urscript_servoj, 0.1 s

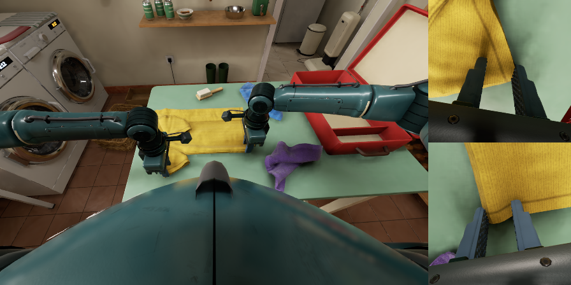R joints 80 35 -100 103 78 -76 -23, 427 -118 23, 0 1 -100, 100 6 0, 28. L joints 74 47 -97 124 70 -81 -8, 337 155 23, -1 0 -100, -100 -5 1, 30. Torso joints 377. Base. Head 0 54. Camera 102 0 495, 58 0 -81, 0 -100 0
servoj([1.3966, 0.6031, -1.7434, 1.8003, 1.3680, -1.3329, -0.3995]) # right
rq_move(191) # right
servoj([1.2860, 0.8213, -1.6959, 2.1669, 1.2275, -1.4086, -0.1402]) # left
rq_move(185) # left
set_torso([0.377])
set_base([0.000, 0.000, 0.0000])
set_head([0.0008, 0.9493])

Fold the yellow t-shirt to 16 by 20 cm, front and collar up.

servoj([1.3916, 0.6016, -1.7454, 1.7966, 1.3635, -1.3289, -0.4002]) # right
servoj([1.2820, 0.8202, -1.6983, 2.1639, 1.2225, -1.4054, -0.1406]) # left
set_base([0.000, 0.000, 0.0002])
set_head([0.0036, 0.9487])
